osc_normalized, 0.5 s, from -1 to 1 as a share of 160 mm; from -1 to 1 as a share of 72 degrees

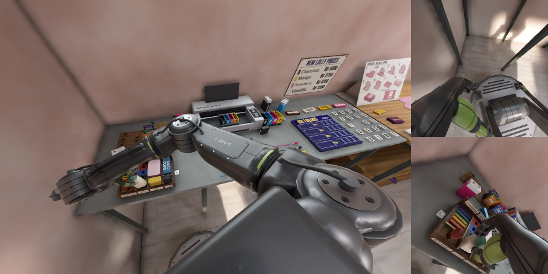R 450 71 899, -10 -25 -96, 93 -36 0, 20, tips 15 29 124, 24 64 125, 6 65 125, -10 43 56, -22 42 51. L 109 188 631, -40 -54 -74, -85 -8 52, 96, tips 15 12 123, 21 -106 124, 4 -106 125, -13 -107 122, -28 -104 102. Base. Head -33 48. Camera 87 -41 1418, 57 -36 -74, -54 -84 0

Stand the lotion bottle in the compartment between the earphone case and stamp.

[-0.030, -0.082, -0.085, 0.155, -0.054, 0.001, 0.91, 0.000, 0.000, 0.000, 0.000, 0.000, 0.000, 0.000, 0.000, 0.000, 0.000, 0.000, 0.000, 0.000, 0.000, 0.000, 0.000, 0.000, 0.000, 0.000, 0.000, 0.000, -1.00, 0.000, 0.000, 0.000, 0.000, 0.000, 0.000, 0.000, 0.000, 0.000, 0.000, 0.000, 0.000, 0.000, 0.000, 0.000, 0.000, 0.000, 0.000, 0.000, 0.000]
